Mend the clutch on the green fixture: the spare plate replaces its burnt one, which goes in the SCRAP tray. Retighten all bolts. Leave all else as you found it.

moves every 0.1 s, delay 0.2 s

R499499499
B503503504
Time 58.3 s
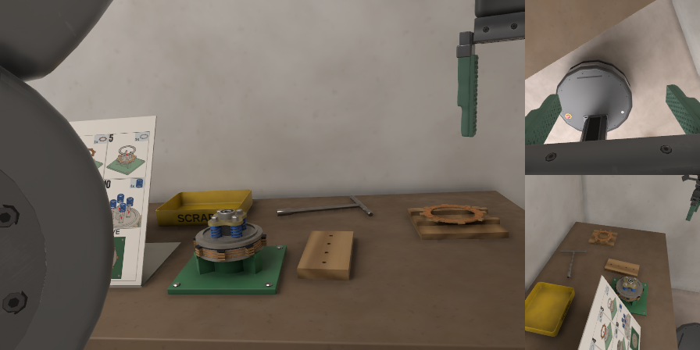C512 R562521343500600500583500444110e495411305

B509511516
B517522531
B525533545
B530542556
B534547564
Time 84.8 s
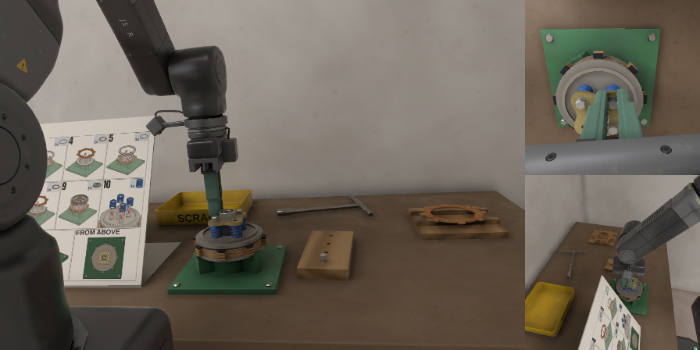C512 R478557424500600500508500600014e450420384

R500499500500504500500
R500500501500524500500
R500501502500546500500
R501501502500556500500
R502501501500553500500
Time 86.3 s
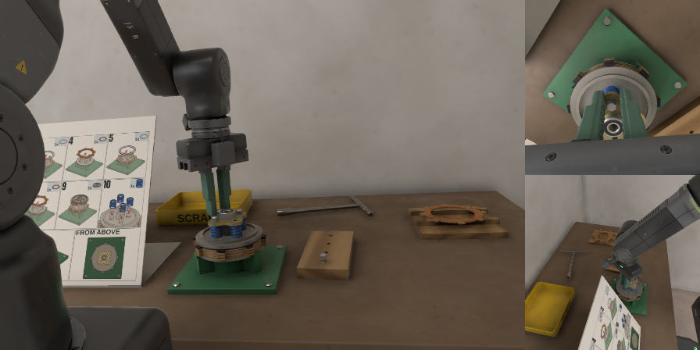C512 R480558425499600500581501558015e452421385

R491499501
R490500508
R496500509
R504500505
R509499497
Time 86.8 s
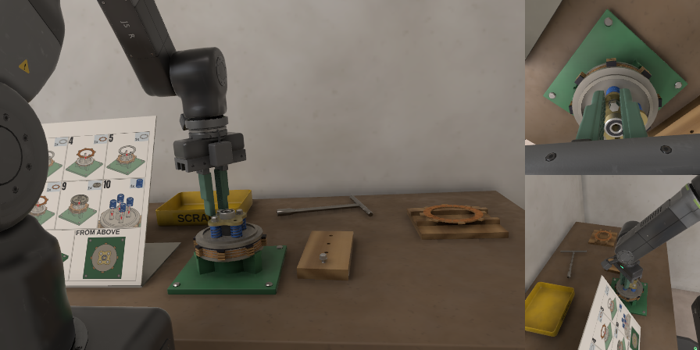C512 R478558427500600500581500558014e450421385

R510499490
R504499489
R496499494
R490499501
R490500508
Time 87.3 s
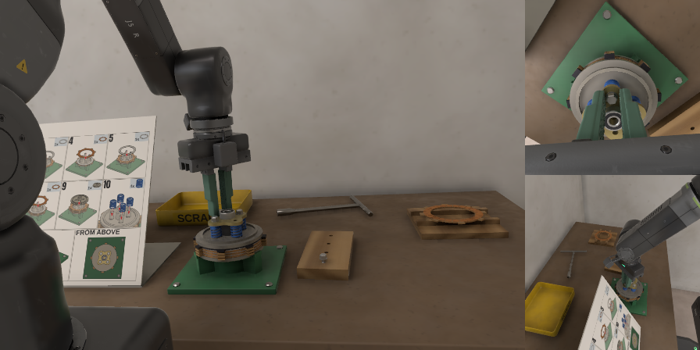C512 R479558424500600500581500558015e451420384

R496500508
R504500505
R509499497
R510499490
R504499489500500500500
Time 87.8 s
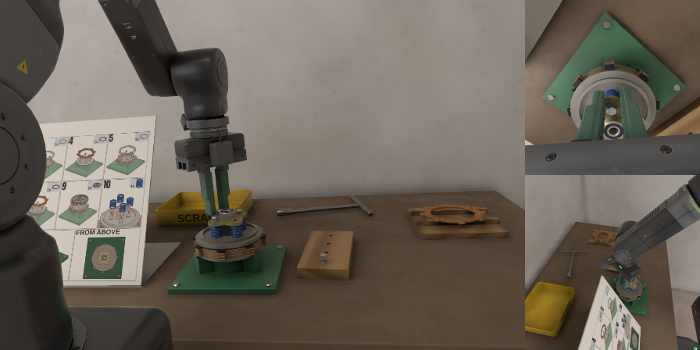C512 R479558427500600500581500559015e451421385

R496499494
R490499502
R490499508
R496499508
R504500505
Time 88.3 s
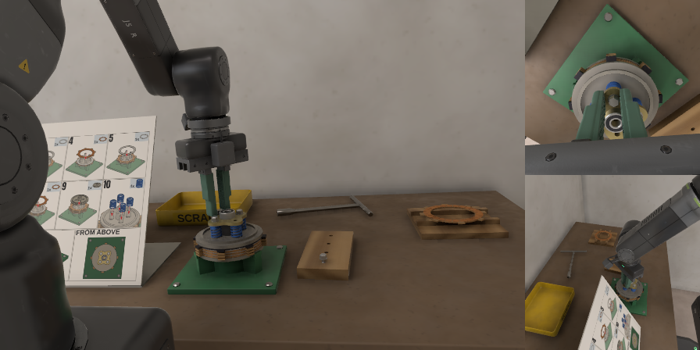C512 R478557426500600500581500558014e450420385

R509500497
R510500490
R504499489
R496499494
R490500502
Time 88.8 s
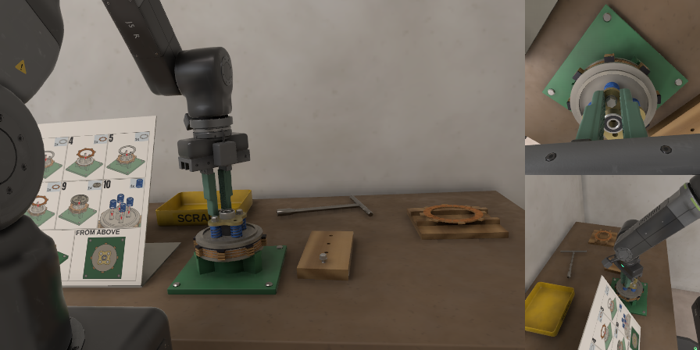C512 R480558424499600500581501558014e452420384

R490500508
R496500508
R504500505
R509499497
R510499490
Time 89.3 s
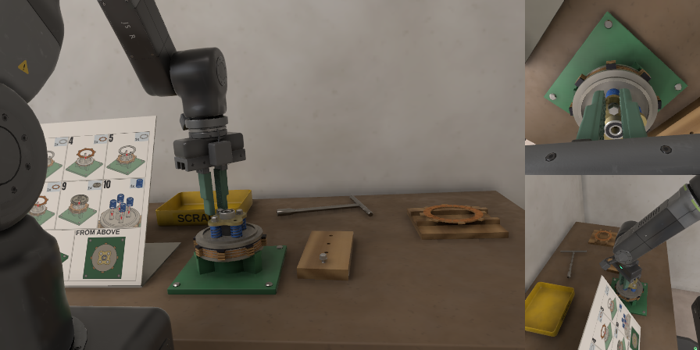C512 R478558427500600500581500558015e451421386

R504499489
R496499494
R490499502
R490499508
R496500508
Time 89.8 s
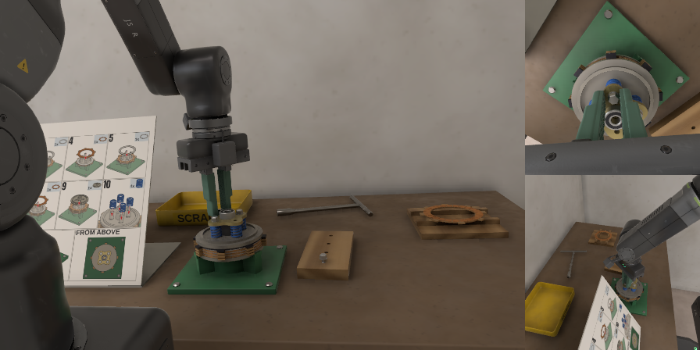C512 R479557425500600500581500558015e451420384

R504500505
R509499497
R510499491
R504499495
R497499501
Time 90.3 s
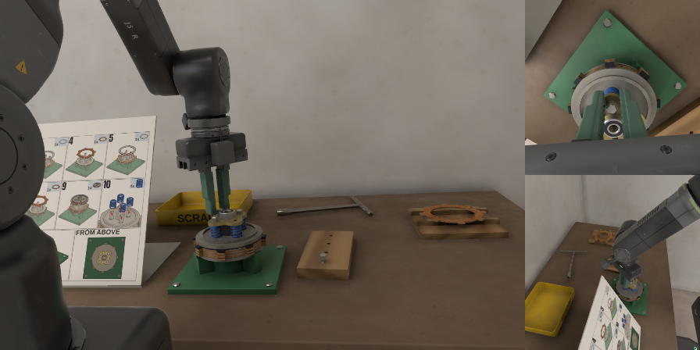C512 R479558425499600499581501558015e452421385

R495499503
hold
hold
hold
R501499503
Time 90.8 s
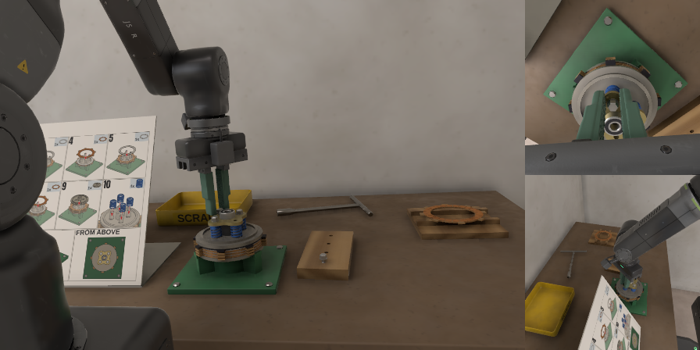C512 R479557426500600500581500558014e451421385

R503499505
R506500499
R508499493501500499500
R503499491
R496499494
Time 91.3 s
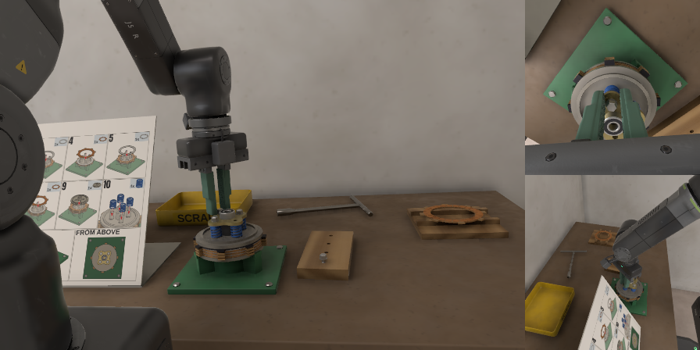C512 R480557425499600499581501558015e452421385

R491500501
R490500508
R496500509
R504500505
R509499497
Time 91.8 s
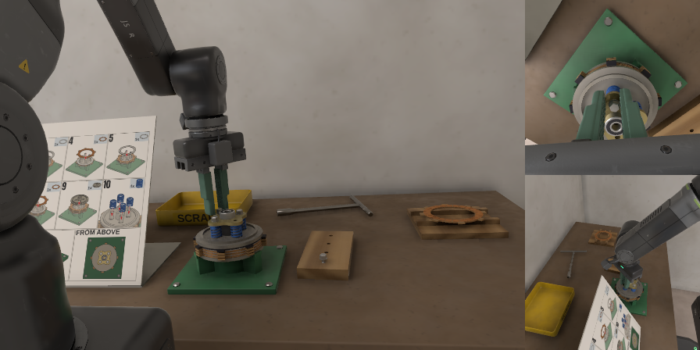C512 R478557427501600500581500558014e450421385

R510499490
R504499489
R496499493
R491499501
R490500508
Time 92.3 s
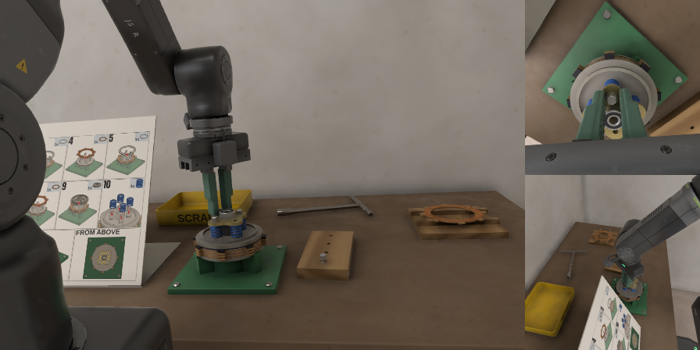C512 R480557424500600500581500558015e451420384

R496500509
R504500505
R509499497
R510499490
R504499489
